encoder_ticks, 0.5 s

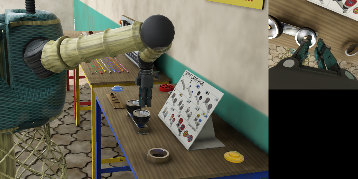R joints 119 49 53 131 -85 -68 82, 549 -177 158, 1 -2 -100, -10 -99 1, 21. Torso joints 715. Base. Camera -110 -1659 751, 36 88 -31, 93 -37 3
3405,2604,2650,3543,1076,1275,2976,21,715,0,0,2048

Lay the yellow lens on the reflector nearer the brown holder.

3444,2789,2582,3506,1041,1227,2775,77,715,0,0,2048
